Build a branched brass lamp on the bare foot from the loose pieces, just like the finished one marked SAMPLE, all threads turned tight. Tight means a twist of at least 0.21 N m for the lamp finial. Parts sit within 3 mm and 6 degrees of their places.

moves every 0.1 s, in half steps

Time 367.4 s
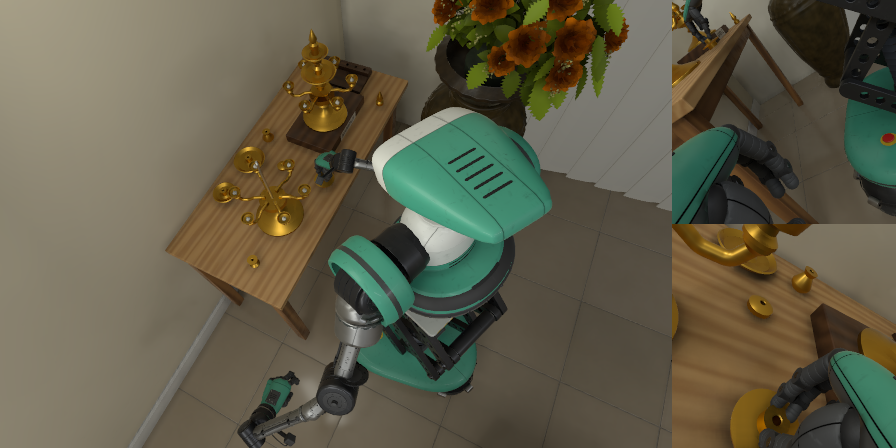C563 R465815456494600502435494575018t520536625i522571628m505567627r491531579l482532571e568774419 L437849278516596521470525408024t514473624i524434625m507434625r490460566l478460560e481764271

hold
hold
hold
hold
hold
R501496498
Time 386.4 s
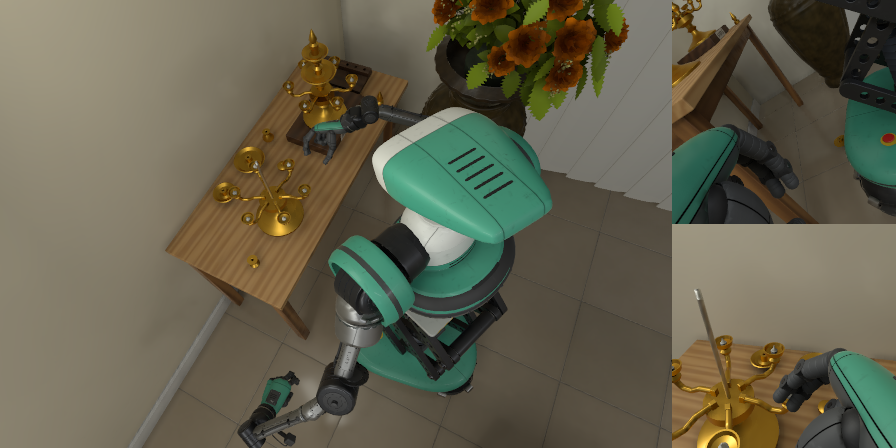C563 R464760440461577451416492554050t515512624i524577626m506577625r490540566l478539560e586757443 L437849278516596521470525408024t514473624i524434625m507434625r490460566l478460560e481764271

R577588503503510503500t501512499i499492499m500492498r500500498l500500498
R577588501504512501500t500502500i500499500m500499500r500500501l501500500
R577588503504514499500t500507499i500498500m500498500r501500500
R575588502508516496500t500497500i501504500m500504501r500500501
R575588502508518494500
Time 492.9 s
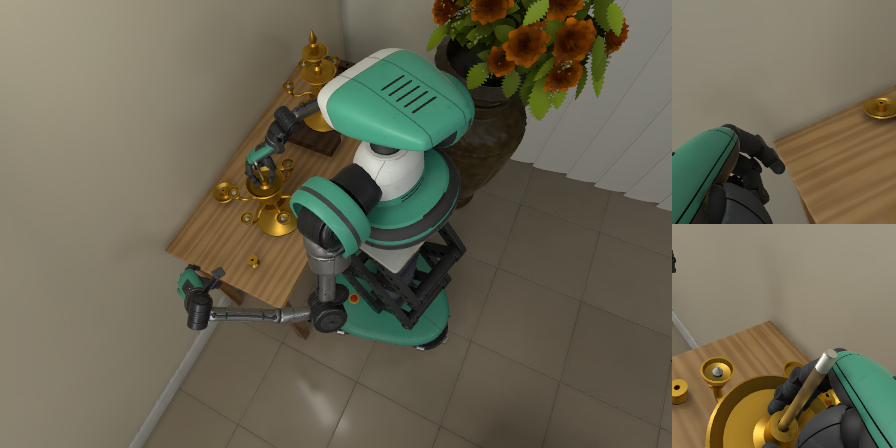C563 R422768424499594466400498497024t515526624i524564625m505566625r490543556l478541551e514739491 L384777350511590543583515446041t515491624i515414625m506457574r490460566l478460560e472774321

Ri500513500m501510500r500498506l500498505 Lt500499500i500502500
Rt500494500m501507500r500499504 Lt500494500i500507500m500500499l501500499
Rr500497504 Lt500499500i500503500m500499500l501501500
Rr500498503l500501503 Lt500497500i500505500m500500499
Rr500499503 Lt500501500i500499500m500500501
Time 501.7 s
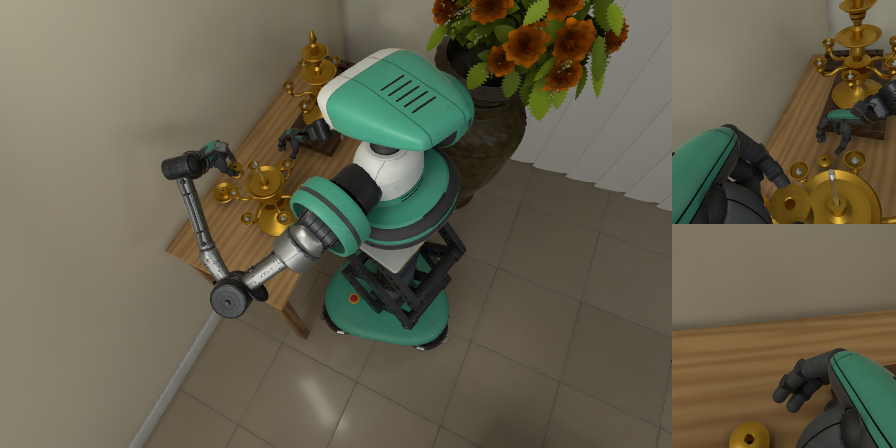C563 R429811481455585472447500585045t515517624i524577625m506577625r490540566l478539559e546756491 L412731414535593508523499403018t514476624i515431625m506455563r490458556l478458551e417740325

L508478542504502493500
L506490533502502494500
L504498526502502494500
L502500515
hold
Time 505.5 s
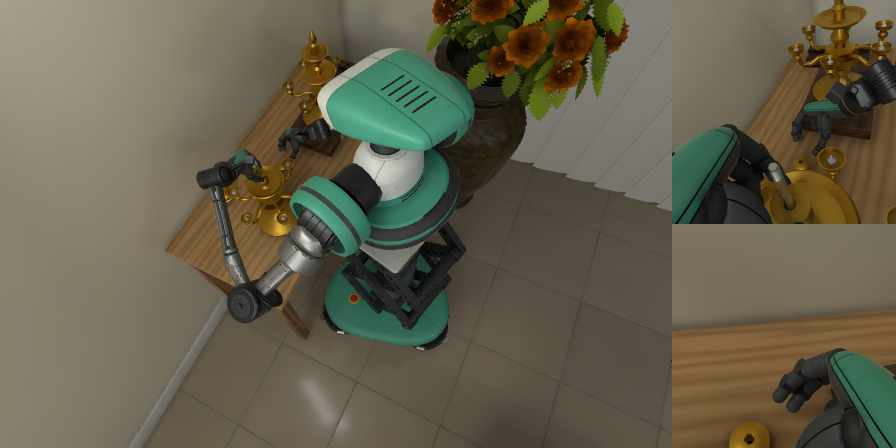C563 R429811481455585472447500585045t515517624i524577625m506577625r490540566l478539559e546756491 L422757424539592510520502402018t514476624i516432625m506455563r490457556l478458550e426751322

hold
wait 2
Rt500499500i499501500m500499500
Rt500493501i498509501m500491497
Rt500483501i495516501m499475480
Rt501478500i495524499m500468459 Lt502489498i501511497
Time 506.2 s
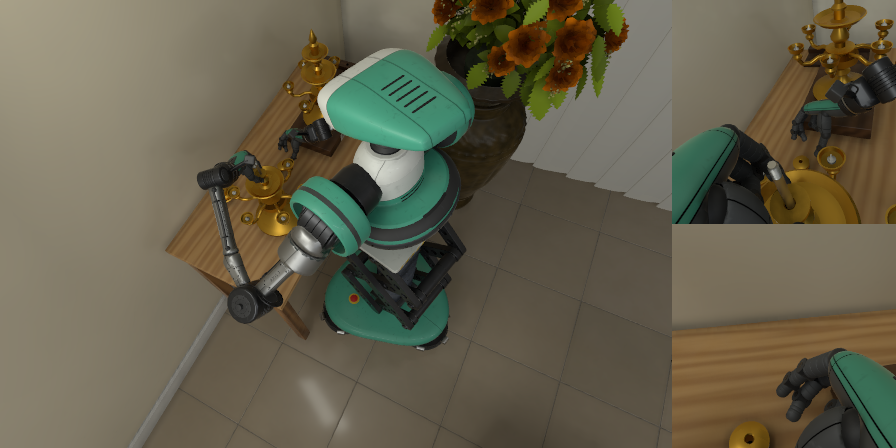C563 R429811481455585472447500585052t514506626i521589627m505559614r490540566l478539559e546756491 L422757424539592510521502402018t514476624i516432625m506455563r490457556l478458550e426751322

Rt501479498i495520498m500479459
Rt500486497i495513497m501491473
Rt500492498m501500488
Rm500499494
Rm500500496
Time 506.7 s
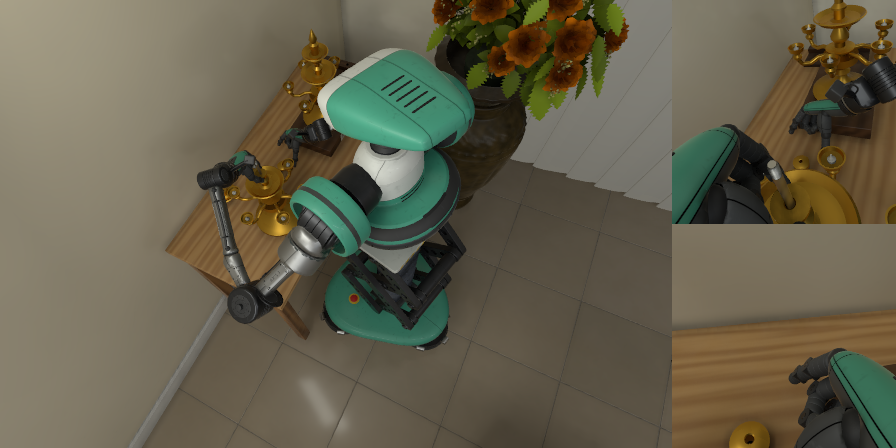C563 R429811481455585472447500585072t515488623i515605624m506544577r490540566l478539559e546756491 L422757423539592510520502402018t515476624i515432625m506455563r490457556l478458550e426751322

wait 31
Lt500489498
hold
hold
Rt500509502i500490502 L502502501t500492498i501508498
Rt500514502i500485502 Lt500498500i500502500
Rt500516501i500483501 Lt500501500i500499500
Rt500512500i500488500 L500502500t500501500i500499500
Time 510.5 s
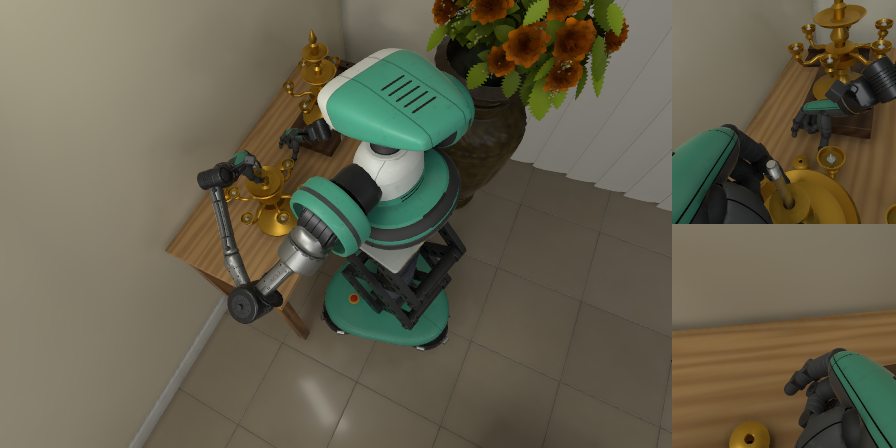C563 R429811481455585472447500585049t515502625i515589625m506544575r490540566l478539559e546756491 L422758424539592510521502402020t515477624i515430625m506455563r490457556l478458550e426751322

Rt500509500i500495500 Lt500502500i500498500
Rt500505500i500497500 Lt500503500i500498500
Rt500504500i500496500m500500499 L500500500t500506500i500493500m500501502r500501502l500501501
Rt500508500i500491500m500500497r500500498l501500499 Lt500508500i500491500m500501506r500501504l500501503
Rt500502500i500497500m500500499r499500500l501500500 Lm500502507l501502506
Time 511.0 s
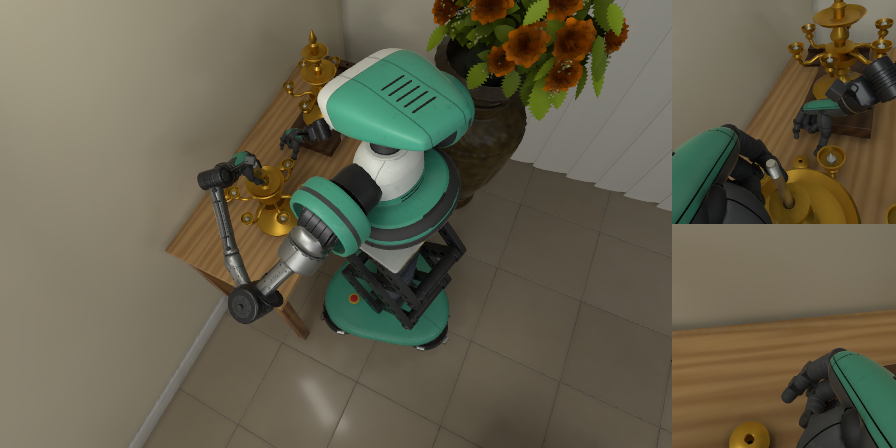C563 R429811481455585472447500585038t515510625i515582625m506544574r490540566l479539559e546756491 L422758424539592510520502402028t515483624i515424625m506456565r490458558l478459552e427751321

Rt500499500i500503500m500500501 Lm500501507r500501506l500501504
Ri500505500r500500501l500500501 Lt500502500i500498500m500500506
Lr500501505l500500502
hold
L500498500
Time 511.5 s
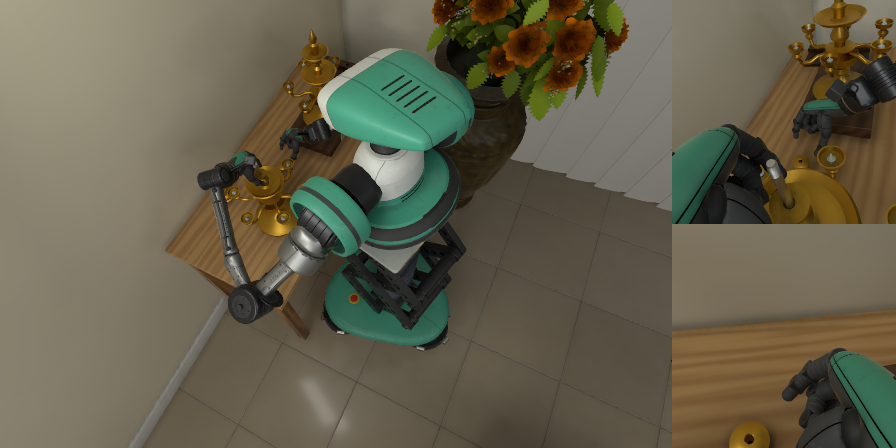C563 R429811481455585472447500585040t515509625i515584625m506544574r490540566l479539560e546756491 L422758424539592510521502402034t515487624i515420625m506457574r490460565l478460557e427751321

L500496500l500500502
L500496500
L498494499
L494486498l501501501
L490476497
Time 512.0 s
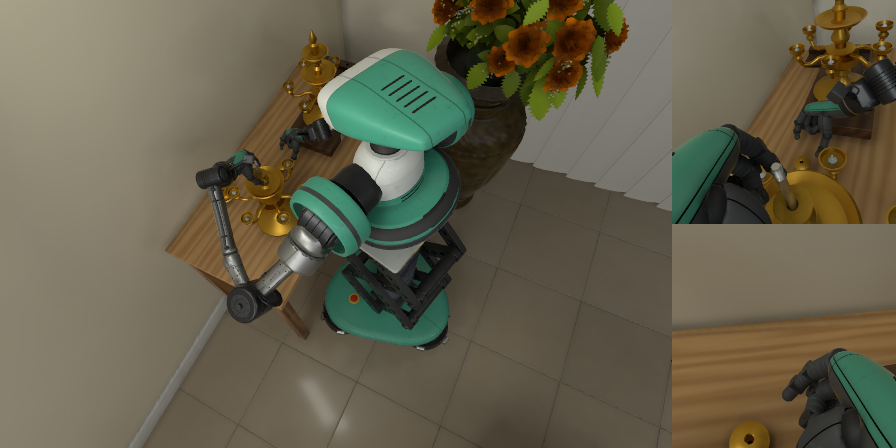C563 R429811481455585472447500585040t515509625i515584625m506544574r490540566l479539560e546756491 L422756423539592510521502402034t515487624i515420625m506457574r490460566l478461559e426751322

L488470498
L483468501499498502500
L474462509498496506500
L461464517495496509500
L443480528494492513500
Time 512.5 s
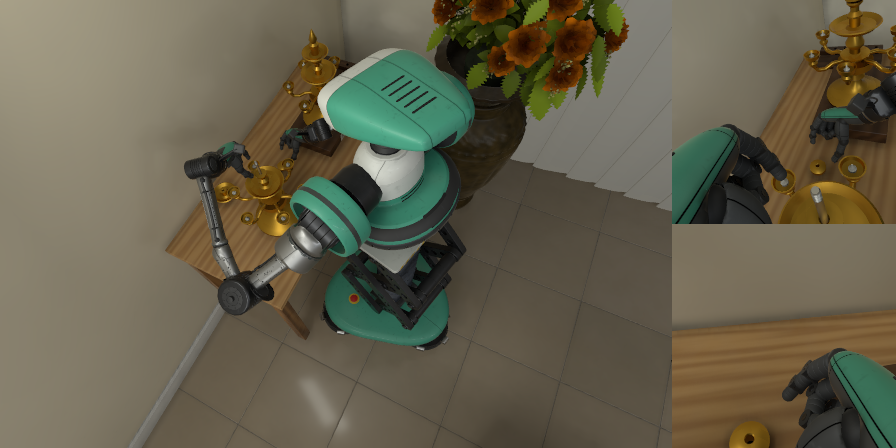C563 R429811481455585472447500585040t515509625i515584625m506544574r490540566l479539560e546756491 L415748425535593508523500403034t515487624i515420625m506457574r490460566l479461559e421747326

L427504540493490515500
L418532548493488517500
R498502499 L417554552493488517500
R493516496 L419566552493486517500
R486530490 L419568552495484515500
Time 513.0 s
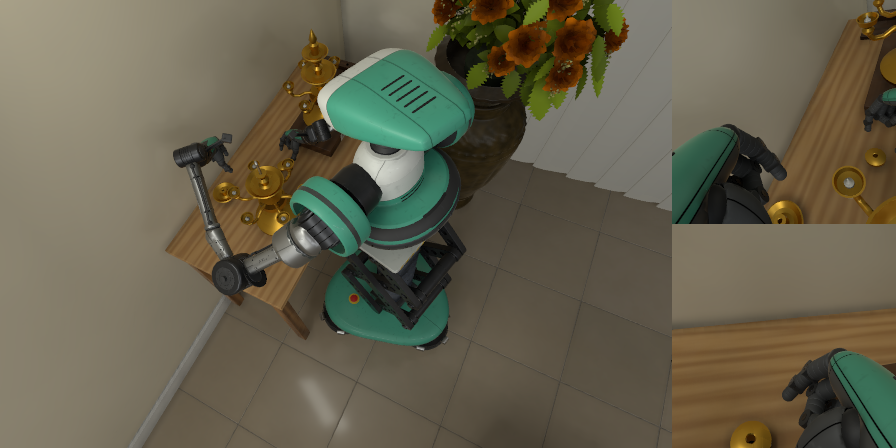C563 R428813480455585472447500585040t515509625i515584625m506544574r490540566l479539560e545757490 L394758438522598505533497406034t515487624i515420625m506457574r490460566l479461559e416746339

R479542485 L421572551497482516500
R478546485500502500500 L425580548497482516500
R479542485 L433590542498480514500
R485530489 L441598534499480510500
R491516495 L450606520500480508500
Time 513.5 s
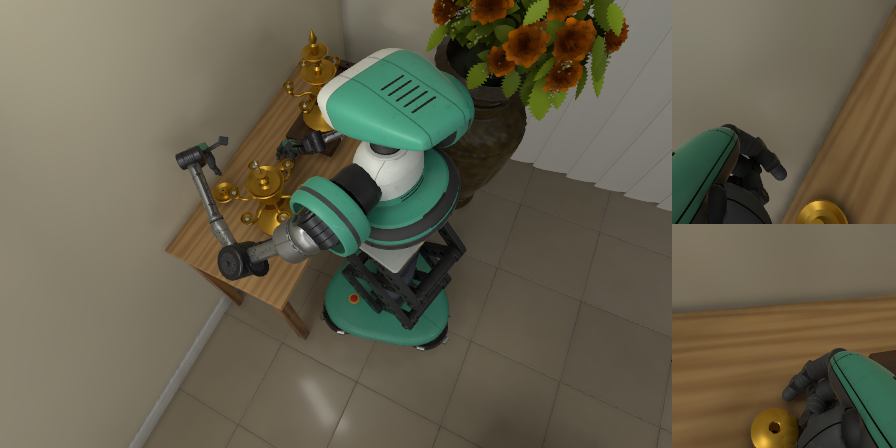C563 R423822477455585472447500585040t515509625i515584625m506544574r490540566l479539560e540762485 L376779448512599505547498412034t515487624i515420625m506457574r490460566l479461559e417750349

L457610510500480506500
L464604501501482504500
L471596497501484503500
L478578497501488503500
Rt499500500 L485562495501490503500
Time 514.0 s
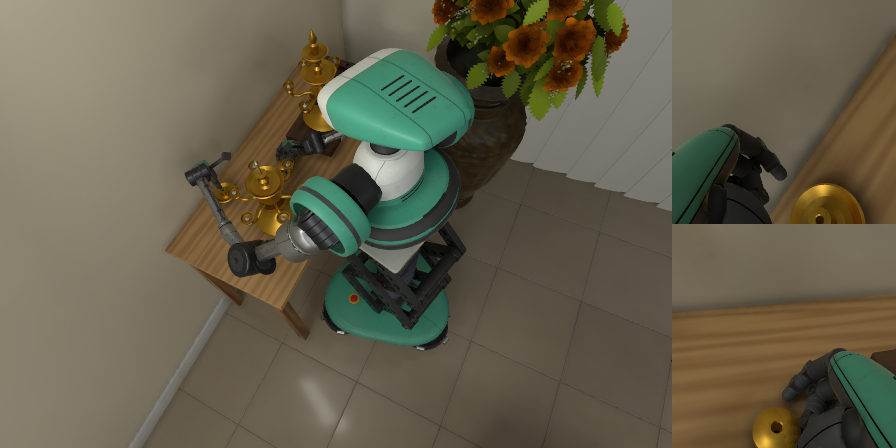C563 R423822477455585472448500585040t516509625i515584625m506544574r490540566l479539560e539762484 L368802449509599506559500419034t515487624i515420625m506457574r490460566l479461559e421756353

L492534498
hold
hold
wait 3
Rt499502500i500497500
Rt499508500i500491500
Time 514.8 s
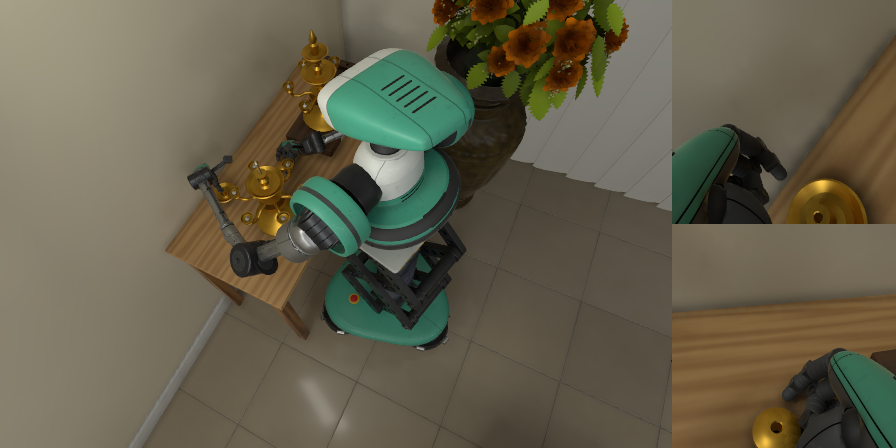C563 R423822477455585472448500585040t515509625i515584625m506544574r490540566l479539560e539762484 L367805448508599506560500420034t515487624i515420625m506457574r490460566l479461559e422757353

Rt500511500i500488500
Rt500511500i500489500
Rt499509500i500495500
Rt499502500i500496500
Rt499502499i500496499m500500499
Rt500508498i501490498m500500497r500500498l500500498
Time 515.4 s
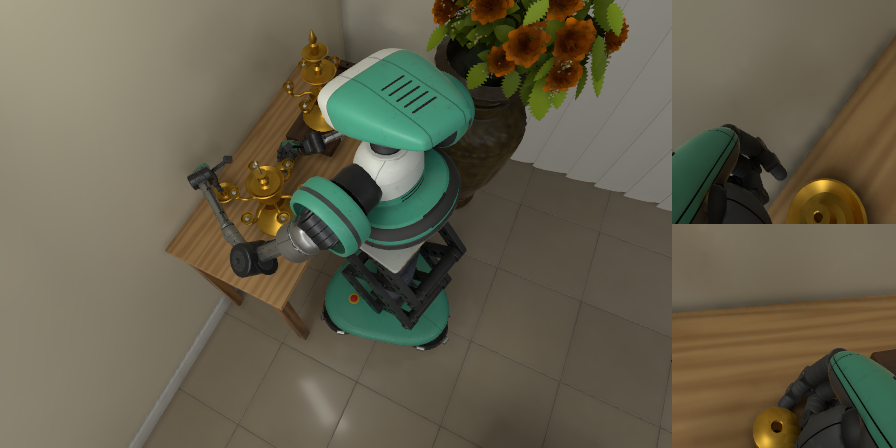C563 R423822477455585472448500585025t516518625i515572626m506544574r490540566l479539560e539762484 L367805448508599507560500420034t515487624i515420625m506457574r490460566l479461559e422757353

Rt500514497i502485496r500500497l501500497
Rt500509498i501491498m500500497
Rt499504499i500496499m500500497r500500497l501501497
R500492500t499505499i500495499m500500497r500500497
R500486500t499505500i500496500m500500497l500500498
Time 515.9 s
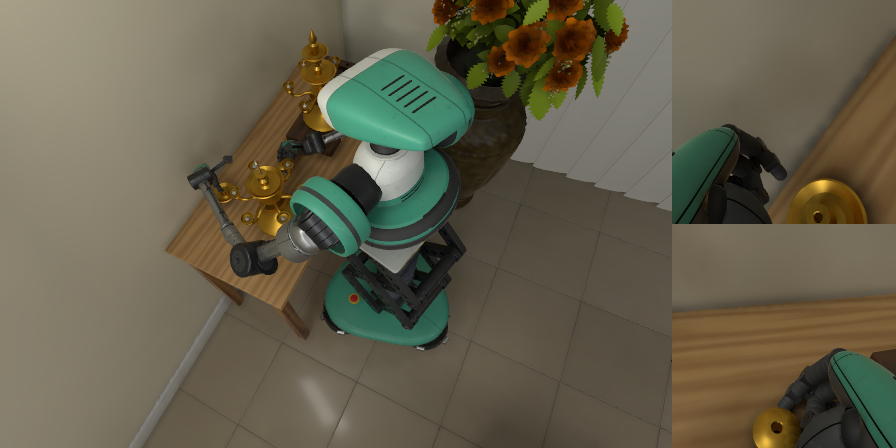C563 R423823477455585472448500585023t516519624i515571625m506544570r490540562l479539556e539762484 L367805448508599506560500420034t515487624i515420625m506457574r490460566l479461559e422757353

R500476500t501507499i501494499m500500497r500500497l500500498e500488513
R500472500i501493499m500500497l500500498
R500466500t502508499i501491498m500500497r500501498l500501498
R501466498t502509499i501490498r500501498
R500470500t501511499i501488498m500501498l500501498
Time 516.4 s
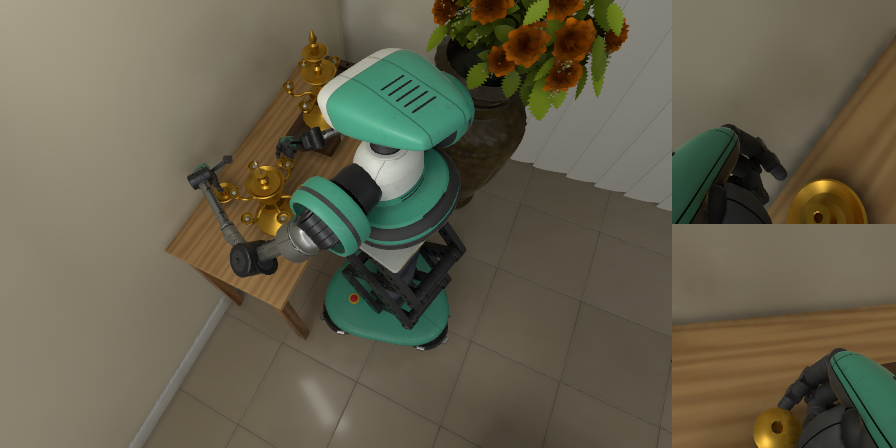C563 R423816477455585472448500585023t515519624i515571625m506544565r490540559l479540553e540760487 L367805449508599506560500420034t515487624i515420625m506457574r490460566l479461559e422757353

R500476500t501513498i501487497m500501498r500501498
R500484500t502515498i502486497l500501499
Rt502516497i502485496r499501499l500501499
Rr499501499
hold
Rt501514497i502486497r500502499
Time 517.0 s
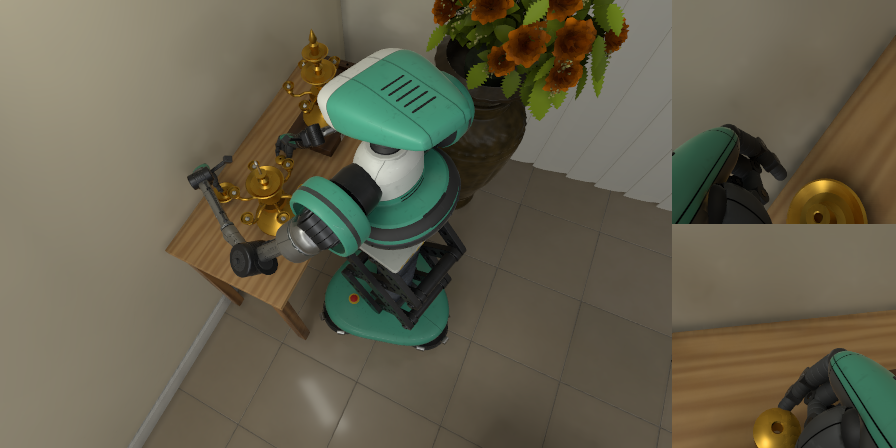C563 R423813477455585472448500585023t516519624i515570625m506545563r490542556l478542551e540759488 L367805449508599506560500420034t515487624i515420625m506457574r490460566l479461559e422757353

R500492500500498500500
R501484498500496500500
R501472498500494500500
R501464496500492500500t502513498i502486497
R500454494500490500500t502512498i502487497
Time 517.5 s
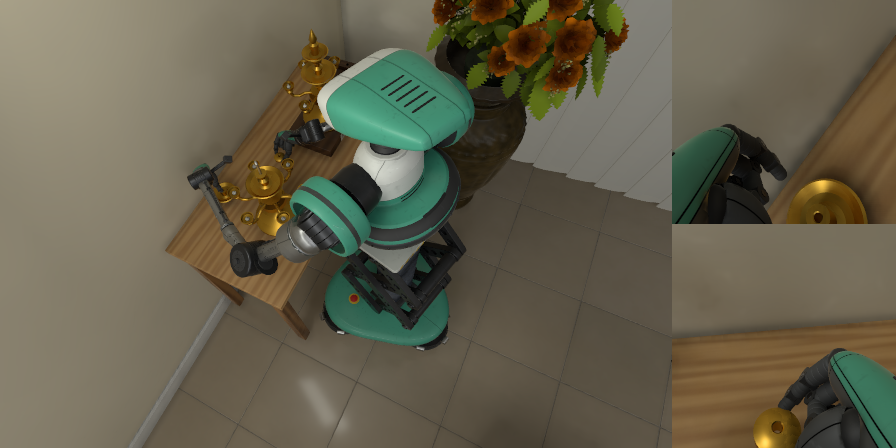C563 R423807476456585470444500583023t515520624i515570625m506545563r490543556l478542551e541757489 L367805449508599506560500420034t515487624i515420625m506457574r490460566l479461559e422757353

R499446489500488500500e499474523
R498434485500484500500t501512498
R500428479501480498500
R498420472500476500500
R498414466500474500500
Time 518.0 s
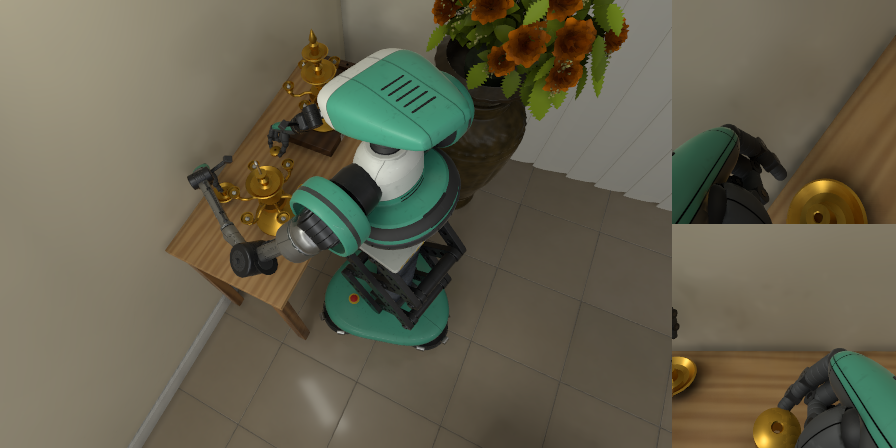C563 R423790471461585464431500573023t516520624i515570625m506545563r490543556l478542551e540750495 L367805449508599506560500420034t515487624i515420625m506457574r490460566l479461559e422757353

R498406460500470500500e486456525
R496402453500466500500e480450525
R497400449500464500500
R496402446498464499500
R496402446498462499500
